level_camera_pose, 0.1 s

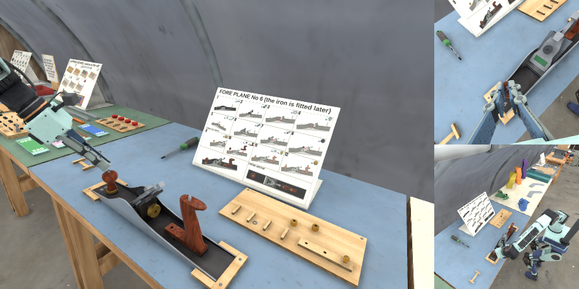R -301 314 562, 55 80 24, 40 0 -91, 11. Base. Camera 423, 2 41 91, 100 -4 0
R425578390555580524540500409011 B500500500

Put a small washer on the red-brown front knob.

R427580392555580524540500409009
